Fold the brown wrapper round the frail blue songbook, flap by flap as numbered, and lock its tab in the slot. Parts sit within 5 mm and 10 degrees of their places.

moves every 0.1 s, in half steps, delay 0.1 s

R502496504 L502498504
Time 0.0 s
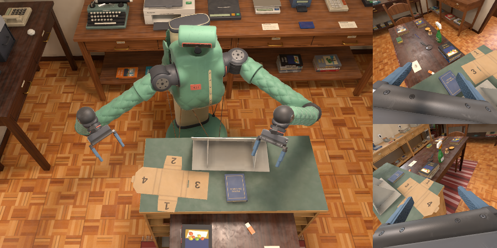C554 R407828447555555437424500435110e340902541 L581815427462561430425524562110e669865531

R502494504 L502494504
R502490502e500492500 L502490504e493496495
R500482502e500486500 L500482502e493490495
R500476504e500478500 L500476504e495482494
R502468504e500472500 L502470504e496476496
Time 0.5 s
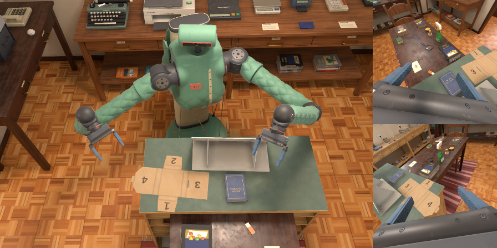C554 R407826447555555437424501435110e340900541 L581814427462561430425524562110e669863531

R502462504e500464500 L502462504e496468496
R502454504e500458500 L502454502e493462495
R502450504e498452498 L502450504e493458495
R500442502e496444498 L502444504e493454493
R500446502e496446498 L500446504e493456493
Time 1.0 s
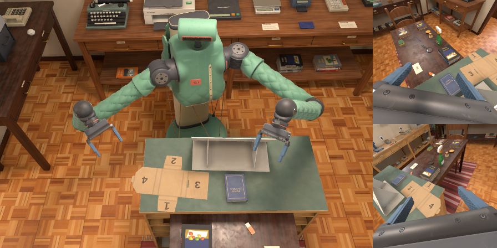C554 R407815447555555437424501435110e340890541 L581802427462561430425524562110e669853531

R502450504e498452498 L500450502e493458493
R502456504e500458498 L502456502e493464495
R502456502e500458500 L502458502e493464495
R500452502e500454500 L502454504e495462494
R500452504e500456500 L500454504e495460494
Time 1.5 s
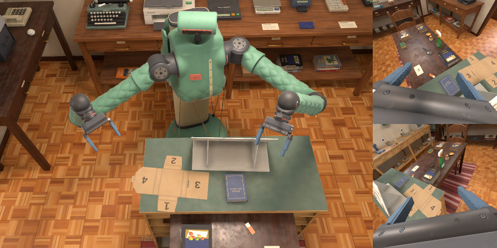C554 R407803447555555437424501435110e340878541 L581790426462561430425524562110e668842531

R503452506e500454500 L502452504e493460495
R502452504e500452500 L502452504e493458495
R502450504e500450500 L502450504e493458495
R502450504e500452498 L500450504e493458495
R502454504e500456498 L500454504e495460494
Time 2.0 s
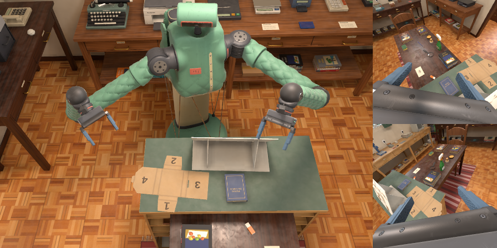C554 R407791447555555437424501435110e340866541 L581778427462561430425524562110e668830531

R500454502e498456500 L502456504e495462494
R500456504e500458500 L502458504e493464495
R502452504e500452500 L502452502e493460495
R502450504e500450500 L502450504e493456495
R502452504e500454500 L502454504e495458494
